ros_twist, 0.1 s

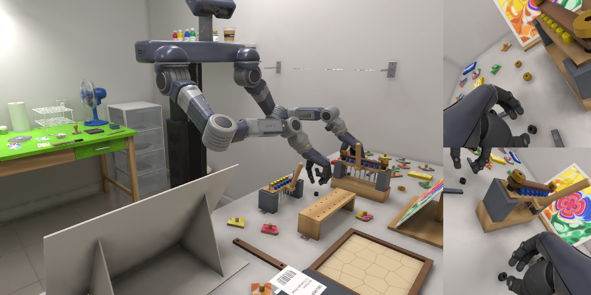R 504 128 61, 0 0 -100, 84 54 0, 13, tips 15 33 124, 24 61 125, 6 61 125, -10 40 66, -21 39 59. L 519 410 61, 0 0 -100, -99 -17 0, 30, tips 15 -24 124, 24 -69 125, 7 -69 125, -10 -40 66, -21 -39 60. Base. Camera 958 -848 509, -67 68 -29, 71 70 -1

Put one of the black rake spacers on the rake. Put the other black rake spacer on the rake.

right_twist: {linear: {x: 0.006, y: -0.001, z: -0.107}, angular: {x: 0.00, y: 0.00, z: 0.00}}
right_gripper: {position: 0.018}
right_thumb: {thumb_x: 0.007, thumb_y: -0.042, thumb_z: 0.000}
right_index: {index_x: 0.000, index_y: 0.042, index_z: 0.000}
right_middle: {middle_x: 0.000, middle_y: 0.039, middle_z: 0.000}
right_ring: {ring_x: 0.000, ring_y: 0.000, ring_z: 0.000}
right_little: {little_x: 0.000, little_y: 0.000, little_z: 0.000}
left_twist: {linear: {x: 0.008, y: 0.000, z: -0.101}, angular: {x: 0.00, y: 0.00, z: 0.00}}
left_gripper: {position: 0.029}
left_thumb: {thumb_x: 0.000, thumb_y: -0.020, thumb_z: 0.000}
left_index: {index_x: 0.000, index_y: 0.000, index_z: 0.000}
left_middle: {middle_x: 0.000, middle_y: 0.000, middle_z: 0.000}
left_ring: {ring_x: 0.000, ring_y: 0.000, ring_z: 0.000}
left_little: {little_x: 0.000, little_y: 0.000, little_z: 0.000}
cmd_vel: {linear: {x: 0.000, y: 0.000}, angular: {z: 0.00}}
